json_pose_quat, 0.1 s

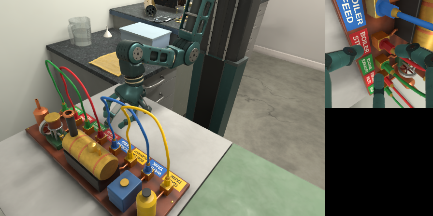R 506 -23 94, 55 -19 -81, 66 -49 57, 55, tips 0 -35 153, 31 18 152, -31 18 153. Base. Camera 806 468 581, -59 -53 -61, -69 72 5
{"arm": {"position": [0.506, -0.023, 0.094], "rotation": [0.227, 0.839, 0.450, 0.207], "gripper": 0.055, "thumb": [0.000, -0.035, 0.153], "index": [0.031, 0.018, 0.152], "middle": [-0.031, 0.018, 0.153]}, "base": [0.000, 0.000, 0.000]}

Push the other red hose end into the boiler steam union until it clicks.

{"arm": {"position": [0.459, -0.029, 0.098], "rotation": [0.233, 0.835, 0.441, 0.232], "gripper": 0.053, "thumb": [0.000, -0.036, 0.153], "index": [0.030, 0.018, 0.152], "middle": [-0.030, 0.018, 0.153]}}
